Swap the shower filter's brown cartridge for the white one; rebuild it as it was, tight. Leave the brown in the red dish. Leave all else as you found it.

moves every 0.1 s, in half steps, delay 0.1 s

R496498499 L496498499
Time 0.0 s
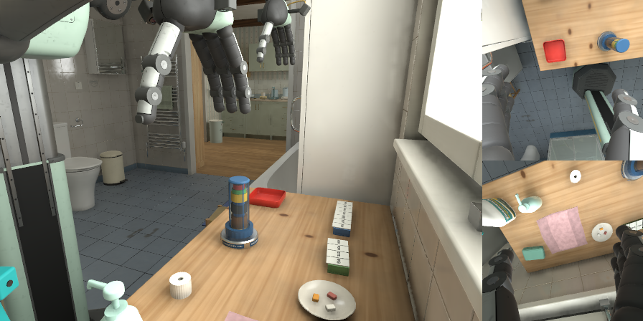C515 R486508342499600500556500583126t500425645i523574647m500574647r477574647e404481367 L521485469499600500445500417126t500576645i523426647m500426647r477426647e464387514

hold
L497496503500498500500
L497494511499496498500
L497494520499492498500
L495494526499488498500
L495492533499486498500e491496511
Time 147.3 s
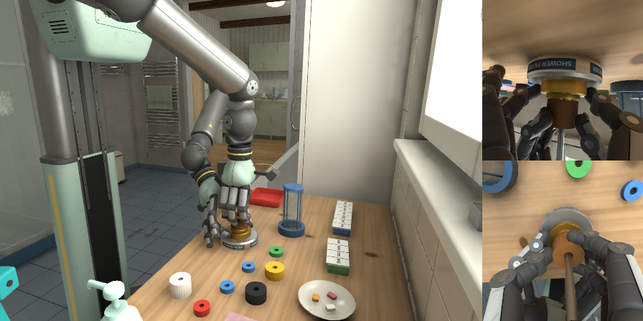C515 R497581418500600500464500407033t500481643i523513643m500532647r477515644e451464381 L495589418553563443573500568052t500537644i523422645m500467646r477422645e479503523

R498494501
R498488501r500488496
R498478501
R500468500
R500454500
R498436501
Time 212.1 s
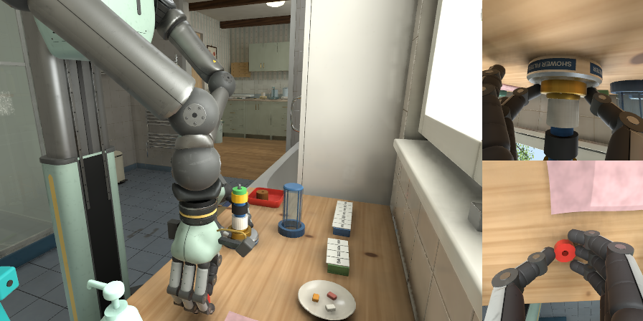C515 R482588358500600500464500407022t500483643i523515645m500523647r477515645e428464356 L495589418553563443573500568052t500537644i523422645m500467646r477422645e479502523

R502396514500494500500
R504400528500488500500t500506499
R509408545501482502500t500505499m500490497
R515416562501474502500t500504500i500501501m500491498r500501501
R518434582501466502500t500503499m500492498
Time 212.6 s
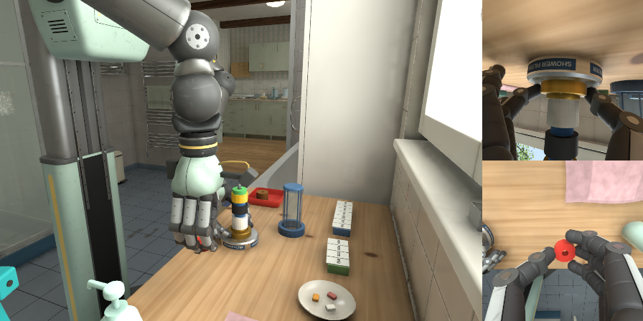C515 R483562363501600500472500404022t500482644i523513645m500522647r477513645e423448349 L495589418553563443573500568052t500537644i523422645m500467646r477422645e479502523

R521456592500462500500t500502500i500502501m500493499r500502501
R525474603500458500500t500501500i500502501m500494499r500502501
R525488603500458500500t500500499i500503501m500495499r500503501e562488546
R525496605501458502500t500500499e567492555
R523500606501458502500t500500499e563504558
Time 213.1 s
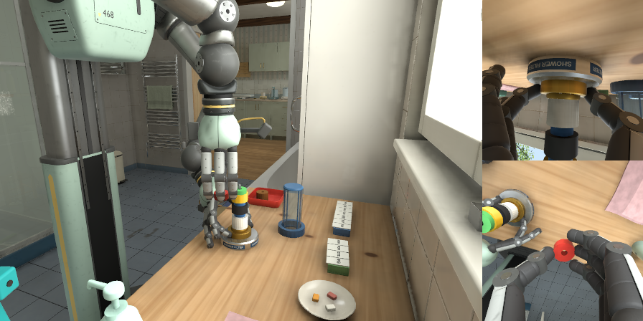C515 R490551388500600500508500400023t500480645i523515646m500522647r477515646e434442356 L495589418553563443573500568052t500537644i523422645m500467646r477422645e479502523

R523502604500456500500m500497499e560506561
R522500594499460498500t500502500m500495498
R517500576500468500500t500505499i500499499m500494498r500499499
R511502557500478500500t500507498i500498499m500494498r500498499
R506500527502488499500t500507498
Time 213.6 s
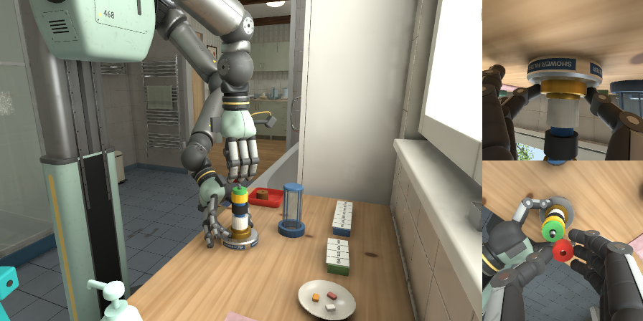C515 R496552414500600500544500410023t500479645i523516646m500520647r477517646e449442371 L495589418553563443573500568052t500537644i523422645m500467646r477422645e479502523

R500498508
Rt500505499
Rt500504499
Rt500503499m500494498r500501500
Rt500502500i500501501m500495499
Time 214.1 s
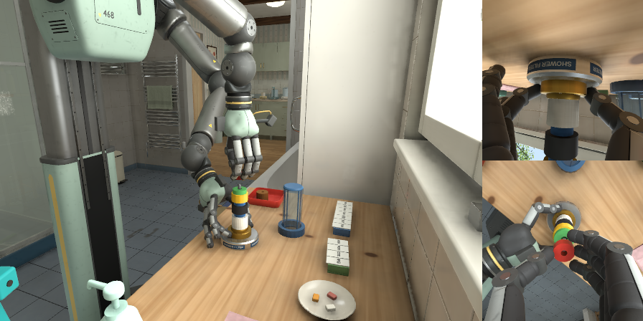C515 R497552417500600501549501413023t500481644i523515645m500521647r477515645e451442373 L495589418553563443573500568052t500537644i523422645m500467646r477422645e479502523

R498500499
Rt500502500
Rt500502500i500501500m500496499r500501501
R498500501t500501500
Ri500501500m500497499r500501501
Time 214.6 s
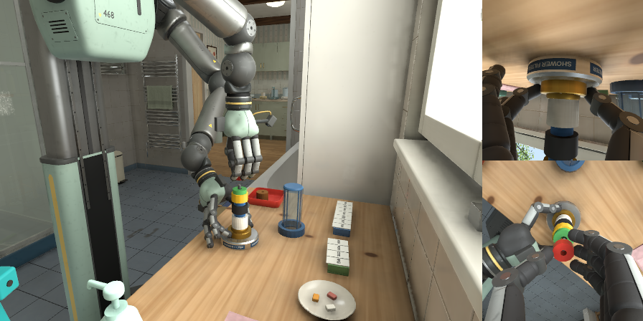C515 R497552417500600501548501413024t500480645i523516646m500521647r477516646e451442373 L495589418553563443573500568052t500537644i523422645m500467646r477422645e479502523

R498498501498500499500r500501500
R498502501t500501499i500501500
R498512501
R498520501
R498524501
